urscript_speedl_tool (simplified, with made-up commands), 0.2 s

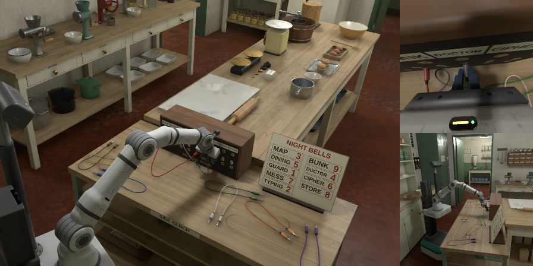R 127 1218 1654, 24 88 40, 84 1 -54, 13. Base. Camera 1297, 3 54 84, 100 -6 0

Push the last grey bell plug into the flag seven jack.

speedl(in_tool([-0.025, 0.002, -0.018, 0.02, 0.01, 0.01]), a=5)
rq_move(193)
set_base([0.000, 0.000, 0.00])
